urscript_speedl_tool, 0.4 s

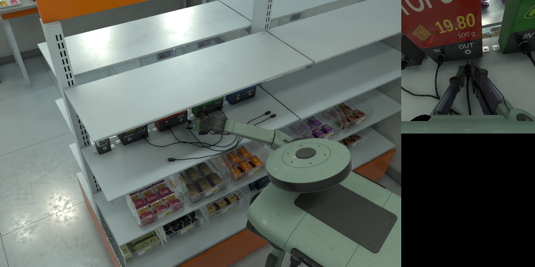R -43 1201 1390, -53 57 63, 84 21 51, 12. Base. Camera 1251, 1 67 74, 100 -1 0

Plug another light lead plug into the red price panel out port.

speedl(in_tool([0.035, 0.000, 0.047, 0.00, 0.00, 0.00]), a=5)
rq_move(255)
set_base([0.000, 0.000, 0.000])
